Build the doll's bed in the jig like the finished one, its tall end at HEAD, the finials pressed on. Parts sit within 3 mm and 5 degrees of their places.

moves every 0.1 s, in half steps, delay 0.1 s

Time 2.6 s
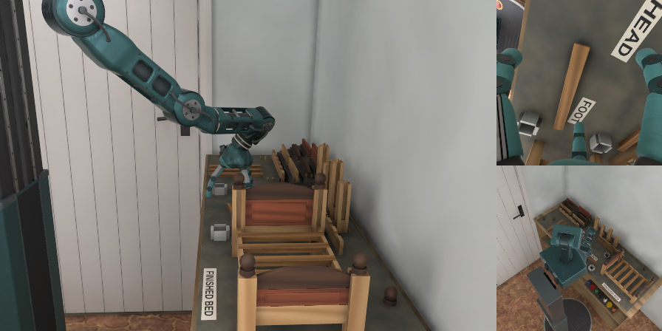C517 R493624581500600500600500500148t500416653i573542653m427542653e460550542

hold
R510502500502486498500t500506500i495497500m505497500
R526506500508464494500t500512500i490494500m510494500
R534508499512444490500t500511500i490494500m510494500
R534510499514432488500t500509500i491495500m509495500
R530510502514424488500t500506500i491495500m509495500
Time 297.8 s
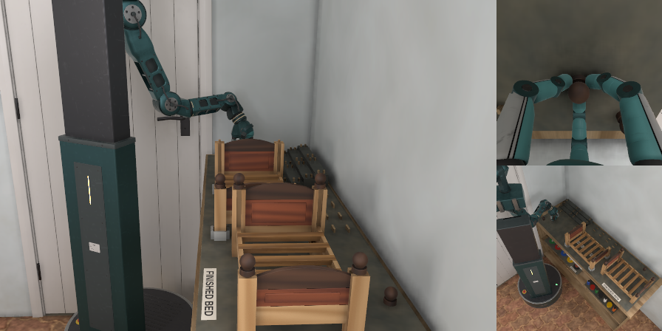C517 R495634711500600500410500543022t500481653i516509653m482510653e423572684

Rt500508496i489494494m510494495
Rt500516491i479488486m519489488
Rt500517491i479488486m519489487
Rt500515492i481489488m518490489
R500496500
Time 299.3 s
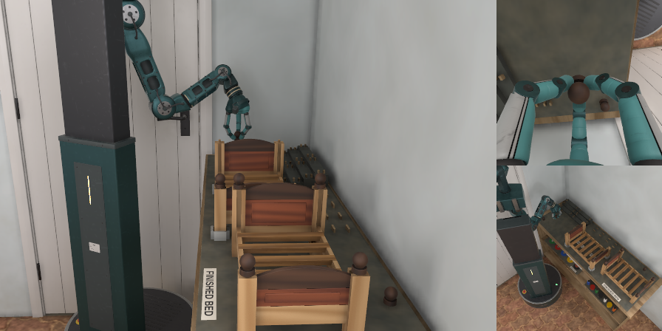C517 R490603687500600500417500556017t500483652i514508652m485509652e420575676

R480452396500518500500
R480456394500518502500
R478460394498518502500
R480462392498518500500
R480468392498518500500
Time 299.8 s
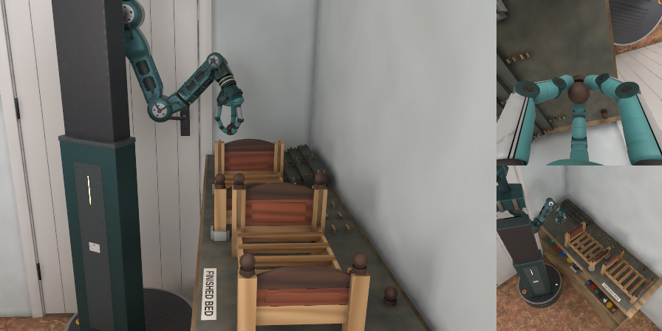C517 R485592661500600501427500568017t500483652i514508652m485509652e420575668

R478472390498520500500t500518491i477486485m521488487
R478476390498520500500t500520489i476485483m523487485
R478484392498518502500t500521489i475484482m524486484
R483492410500514502500t500518491i477486485m521488487
R487496432500512500500t500515493i482488489m517490490
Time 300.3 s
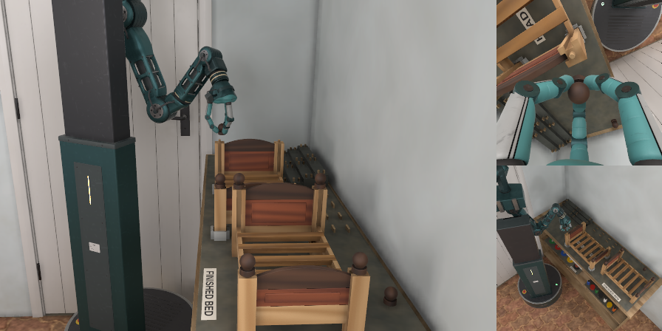C517 R479585631500600500440500580017t500483652i514508652m485509652e423574658

R493498464i482488489
R498500490498502500500i482488489
Ri482488489
R500500502498500500500i482488489
R502502502i482488488
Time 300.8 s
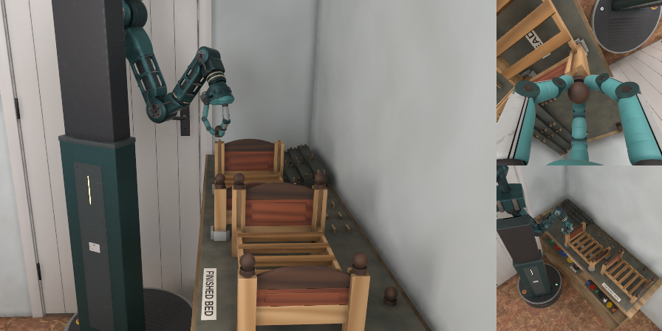C517 R477584622500600500444500583017t500483652i514508652m485509652e424573654

R502506500i482488488m517490490
R502512500498500500500i482488488
R500512500i482488489
R500512502i482488489
R500512502i482488489
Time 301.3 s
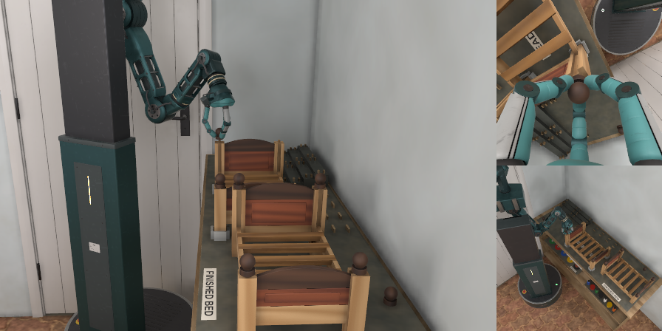C517 R477586622500600499444501583017t500483652i514508652m485509652e423574655

R500514500i482488489
Ri482488488
Ri482488488
Ri482488488
Ri482488489
R500502500i482488489
R500506500i482488489
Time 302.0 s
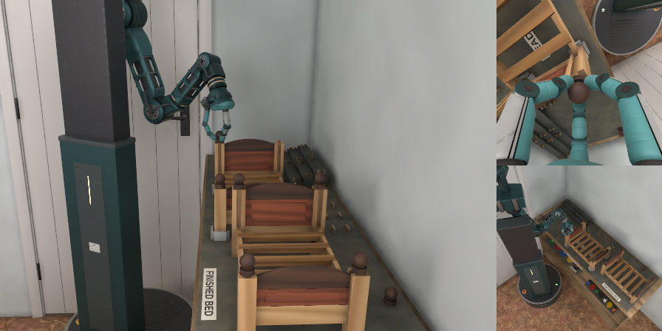C517 R477589622500600499444501583017t500483652i514508652m485509652e421574656

R500512500i482488488
R498518502t500516492i481487488m518489489
R498522502t500518490i479485485m520488487
R500524500t500520489i475486483m523487485
R500524500t500521488i474485482m524486484
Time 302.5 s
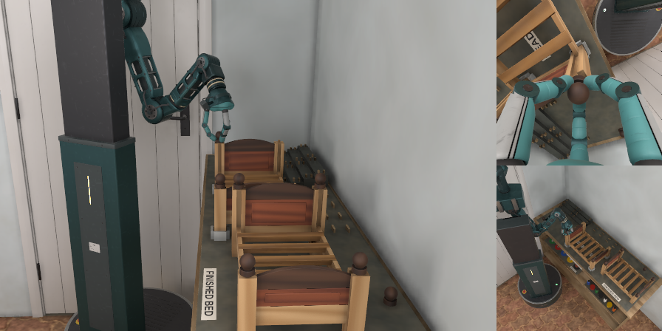C517 R477589622501600498444502583017t500483652i513508651m485509651e420574656

R500524500t500521489
hold
R500516500
R500506502
R500500500
R500492500
R500490500
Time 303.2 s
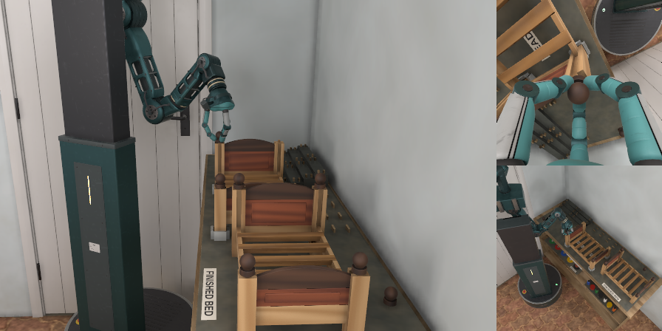C517 R477589622500600499444501583016t500483652i513508652m485509651e421575656

R500490500
hold
hold
R500496500
hold
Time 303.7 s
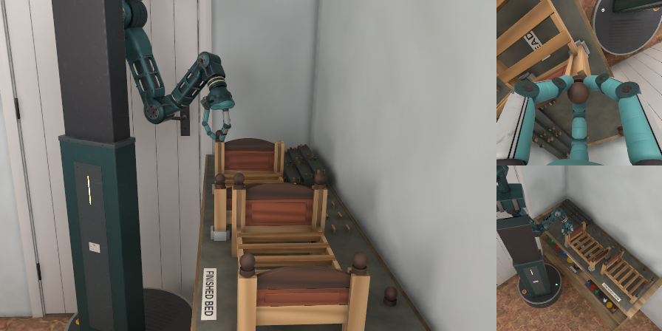C517 R477588622500600499444501583017t500483652i513508652m485509651e421574656

hold
R498502500
R498506500
hold
R500502502t500516492i480489488m519489489
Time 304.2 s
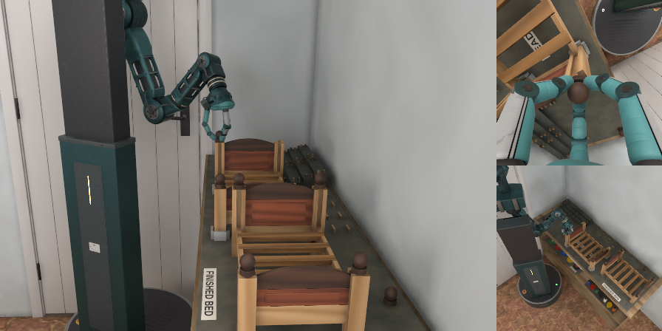C517 R477589622500600499444501583017t500483652i513508652m485509651e421574656

Rt500506498i493496497m507496497
Rt500499500i501500500m499500500
Rt500499500
R500500500t500499499i501501499m499501499
Rt500498499i501501499m498501499
Rt500495500i506503500m495503500
Rt500491500i510506500m492505501
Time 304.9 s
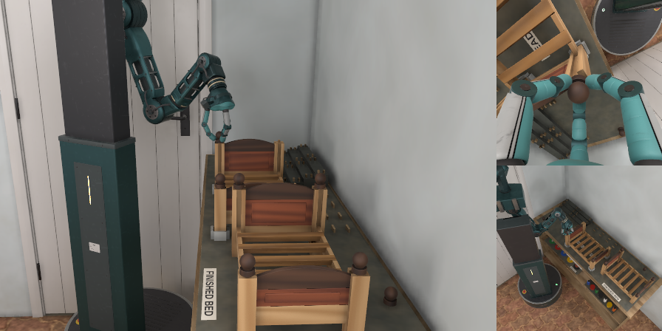C517 R477589622500600499444501583022t500480652i516509652m483510651e421574656

Rt500494500i508505500m494503501
Rt500497500i504502500
R500496500
R500476500
R498456500
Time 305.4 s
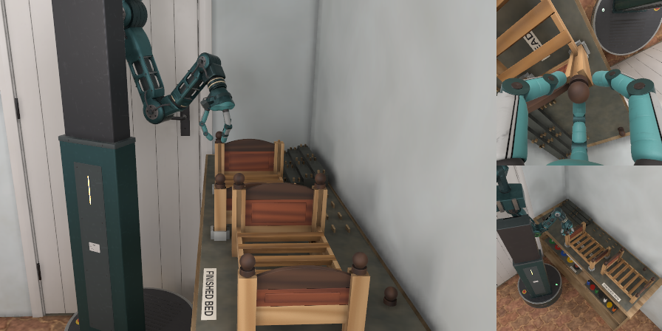C517 R477589622500600499444501583039t500472652i525514652m476514652e421574656

R498446506498500494500
R498448518496498486500
R497464550498496480500
R493486582500492476500
R492504606502488478500
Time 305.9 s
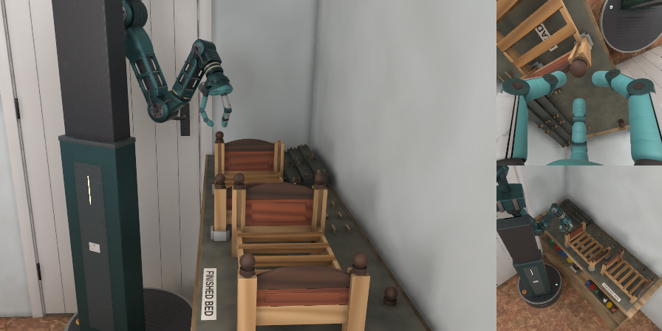C517 R477577627510599497443508582039t500472652i524514652m476514652e424573656

R492514614506486482500
R494520616508482488500
R496526614510480492500
R496530612510478496500
R496534612508478498500
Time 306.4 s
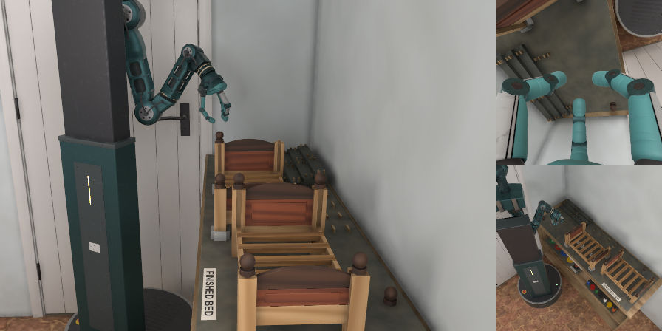C517 R476580657525597504434514574039t500472652i524514652m476514652e408578667

R498538612508478500500
R498540612508478502500
R498542610506480504500
R498546608504482504500
R498552606502482504500
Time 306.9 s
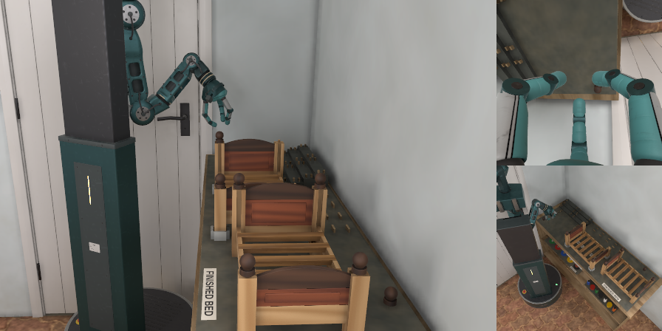C517 R475590688522596514420510560039t500472652i524514652m476514652e402579669

R498556606500484506500
R498562602498486508500
R500568598494488510500
R499576586488490514500
R501578572484492516500
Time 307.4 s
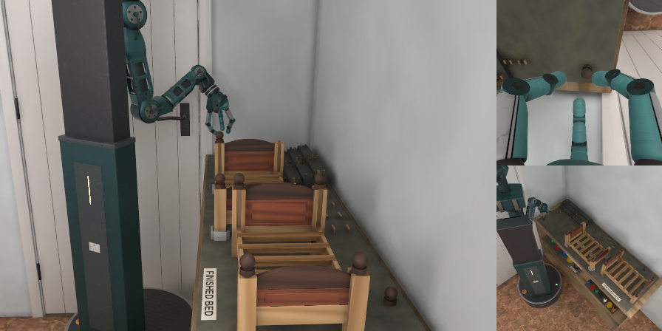C517 R473607716514598514412506548039t500472652i524514652m476514652e405578676

R501572546482496518500
R500558524484498516500
R500532508490498510500
hold
hold
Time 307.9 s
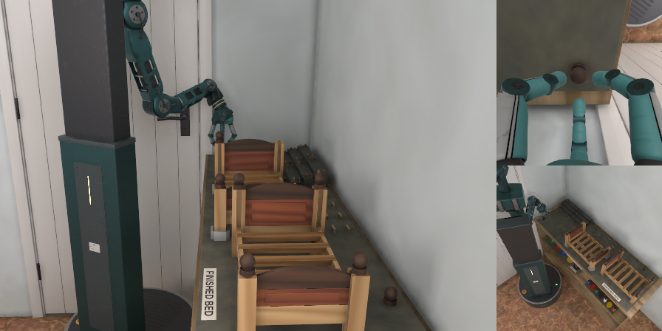C517 R473623727500600500410500544039t500472652i524514652m476514652e413575686

hold
R500500500
hold
R502510502
R502526500
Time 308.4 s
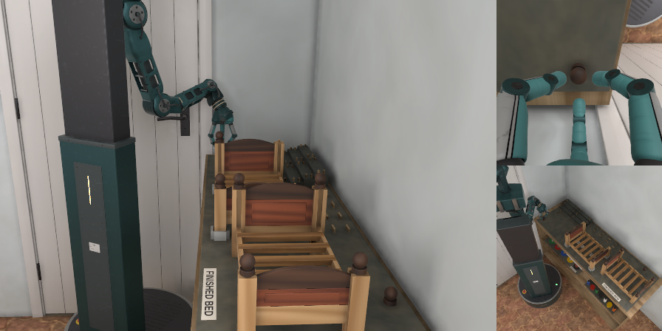C517 R473623727500600500410500543039t500472652i524514652m476514652e413575686

R500538500t500504500i497498500m503498500
R500540500
R500534500500500498500t500504500m503498500
R500526500t500504500i497498500m503498500
R500516500t500504500m503498500
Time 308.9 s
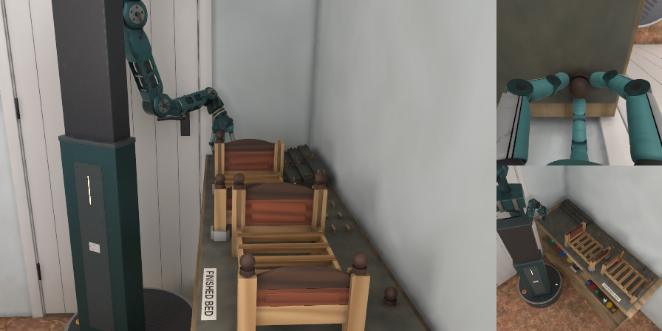C517 R473633727500600500410500543032t500476652i522512652m479512652e413575686

R502506500t500504500i497498500m503498500
Rt500504500i497498500m503498500
Rt500504500i497498500m503498500
Rt500504500i497498500m503498500
Rt500499500i501500500m504498500
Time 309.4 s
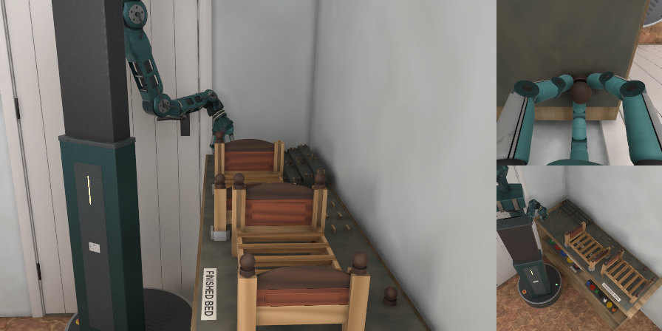C517 R474634727500600500410500543022t500482652i518510652m483510652e413575686

Rt500507497i491495496m509495496
Rt500515492i481489489m518490489
Rt500516492i480489489m518490489
R500488500t500513493i482490490m516491490
R500468498
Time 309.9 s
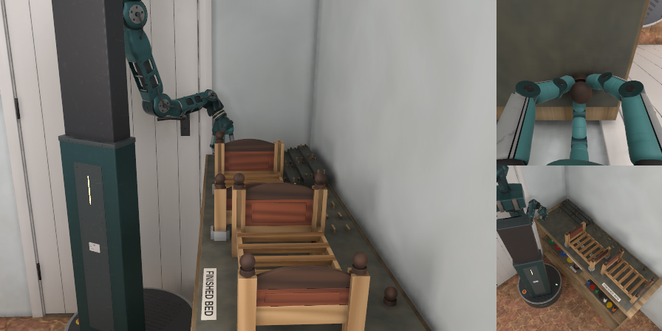C517 R474634727500600500410500543017t500484651i516509652m486508651e413575686

R506444486500506500500t500513493i482489489m516491490
R517424466500512500500t500514493i481489489
R531416446500520500500t500515493i480488488m518490489
R539420425500526500500t500517491i477486486m520489487
R545428413500530502500t500519490i475485484m522487485
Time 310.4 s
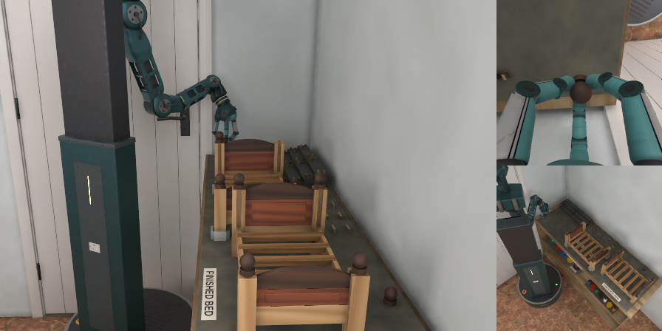C517 R477618720501600500414500551017t500485651i516509652m486508651e415575685

R551436405500532502500i476485484
R552444403498534500500i476485484
R552450401498534500500
R552454401498534500500
R552456397498536500500
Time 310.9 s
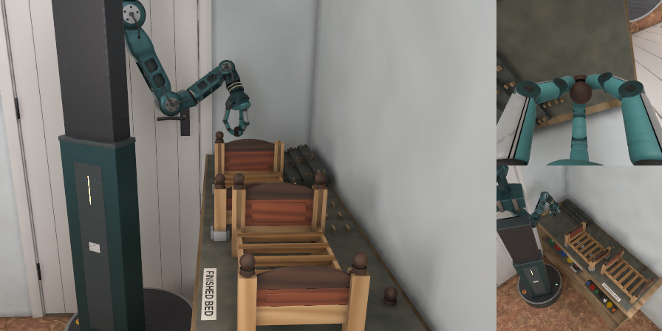C517 R491601695500600501433500575017t500485651i516509651m486508651e425572681

R554460397498536500500
R554464395500536500500
R554468395500536500500
R556470395498536500500
R556472395498536500500
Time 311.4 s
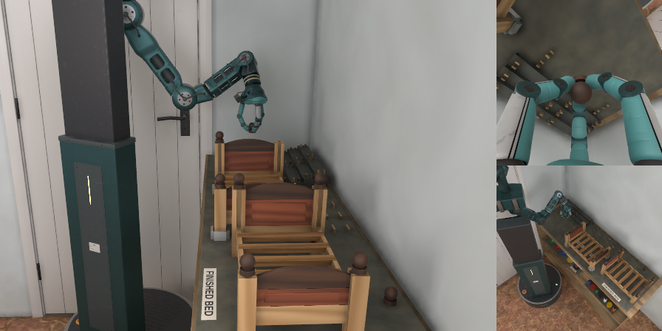C517 R507590663500600501465499594017t500485651i516509651m486508651e442565673

R556476395498536498500
R556480393498536498500
R554486393500538500500
R550490403500534500500i476485484
R541496421498526498500i476485484m522488486
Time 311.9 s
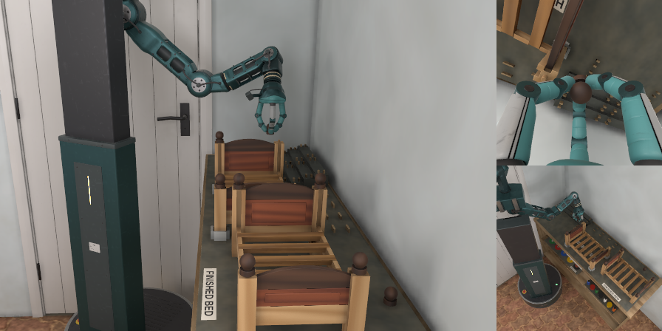C517 R522585634499600501500499600017t500485651i516509651m486508651e459550660

R525498450498518498500i476485484
R510500480i476485484
Ri476485483m522488485
R498500502i476484483m522488485
Ri476484484m522488486
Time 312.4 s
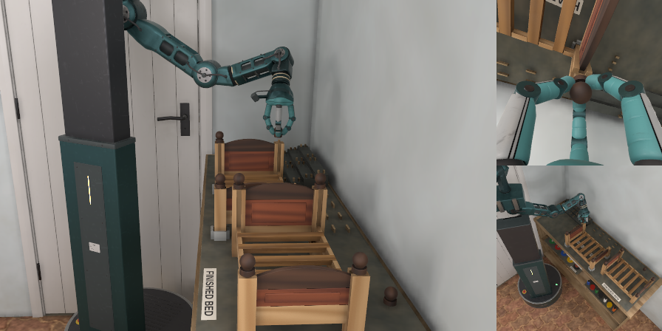C517 R527584625500600500510500599017t500485651i516509651m486508651e465541654

R502502500i476484484m522488486
R504508500i476484484m522488486
R504510502498500500500i476484484m522488486
R502510502i476484484m522489486
R500512502t501518490i476484483m522489486
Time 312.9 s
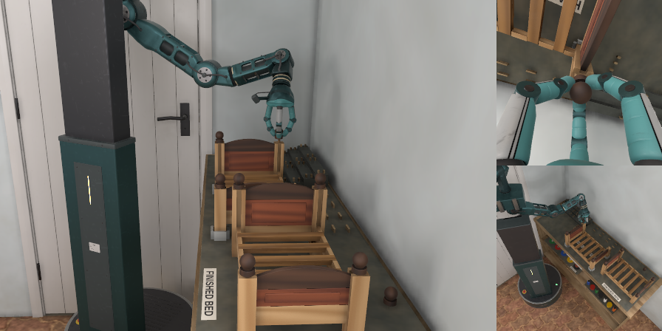C517 R527586625500600499510501599017t500485651i516509651m486508651e465541654

R500514500t501518490i476484483m522489486
R500510500t501518490i476484483m522489486
R500506500t501518490i476484483m522489486
Rt501518490i476484483m522489486
Rt501518490i476484483m522489486
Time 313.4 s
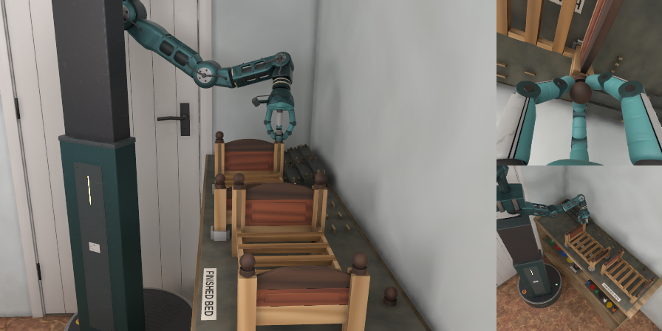C517 R528589625500600499510501599017t500485651i516509651m486508651e465541654

Rt501518490i476484483m522489486
Rt501518490i476484483m522489486
Rt501518490i476484483m522489486
R498498498t501518490i476484483m522489486
Rt501518490i476484483m522489486
Rt501518490i476484483m522489486
Rt501518490i476484483m522489486
Rt501518490i476484483m522489486
Rt501518490i476484483m522489486
R500506500t501518490i476484483m522489486
R500514500t501518490i476483483m522489486
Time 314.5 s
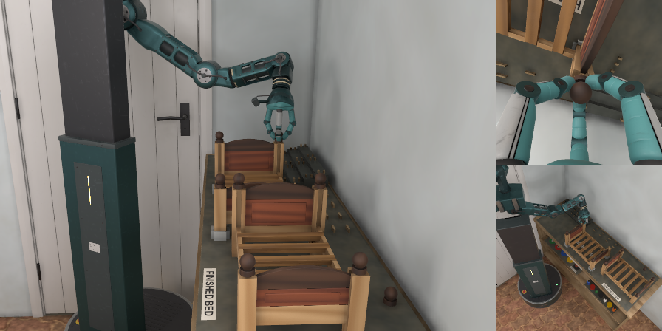C517 R527588625500600499510501599017t500485651i516509651m486508651e465542654

R498518500t501518490i476483483m522489486
R498522502t501518490i477484484m522489486
R498524500t501518490i477484484m522489486
R498526500t501518490i477484484m522489487
Ri476486485m522487485
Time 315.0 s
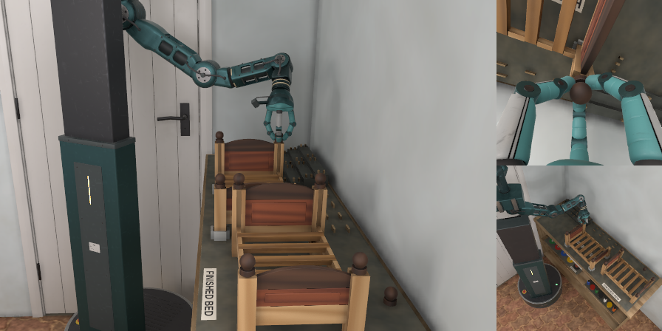C517 R527589625501600499510501599016t500485651i516509651m486508651e465541654

hold
R498516500
R498506500
R498500500
R500492500
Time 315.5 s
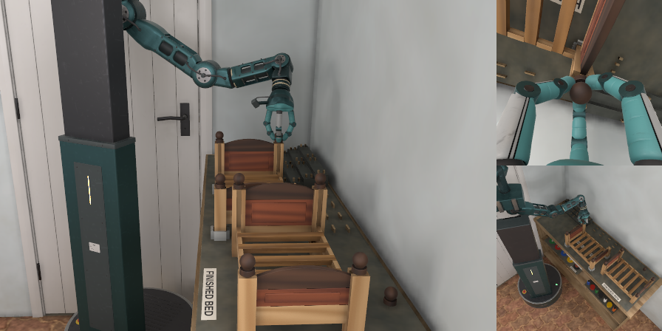C517 R527589625500600499510501599016t500485651i516509651m486508651e465542654

R500490500
R498488500500500500500
hold
hold
hold
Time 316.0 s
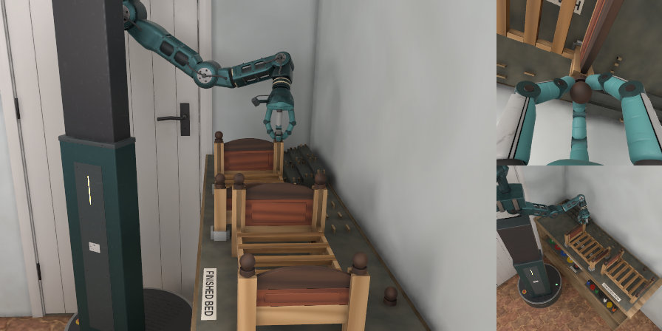C517 R527588625500600500510500599016t500485651i516509651m486508651e465542654

hold
R500502500
R500504500
R498504500
Rt500514493i481489489m517490490
